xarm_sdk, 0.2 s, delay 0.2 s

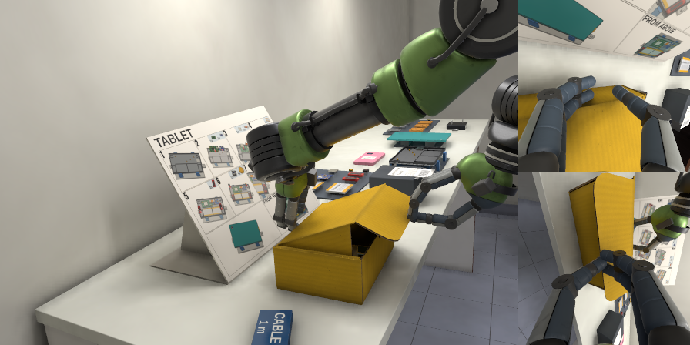R 420 13 916, 84 16 -53, 53 1 85, 0, tips 0 -4 145, 12 3 146, -12 4 146. L 650 11 886, 23 -43 -87, -2 -90 43, 25, tips 0 21 145, 12 -20 146, -12 -21 148. Base. Camera 276 757 1200, 50 -83 -26, -86 -50 -8
right.set_servo_cartesian([420.2, 13.1, 916.3, 121.8, -4.1, 98.0])
right.set_gripper_position(0)
right.move_thumb(0.0, -4.3, 144.8)
right.move_index(11.5, 3.4, 146.0)
right.move_middle(-11.5, 3.7, 146.0)
left.set_servo_cartesian([650.3, 11.1, 885.6, 153.6, -12.7, 4.6])
left.set_gripper_position(167)
left.move_thumb(0.0, 21.3, 145.0)
left.move_index(11.5, -19.7, 146.4)
left.move_middle(-11.5, -21.4, 147.5)
base.move(0.0, 0.0, 0.0)

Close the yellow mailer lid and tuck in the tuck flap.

right.set_servo_cartesian([438.7, 14.4, 925.1, 119.8, -4.0, 98.1])
right.move_thumb(0.0, -0.2, 143.1)
right.move_index(11.5, 1.1, 145.1)
right.move_middle(-11.5, 0.5, 144.8)
left.set_servo_cartesian([649.1, 10.8, 884.5, 153.5, -12.5, 4.9])
left.set_gripper_position(159)
left.move_index(11.5, -19.4, 146.4)
left.move_middle(-11.5, -19.0, 146.2)
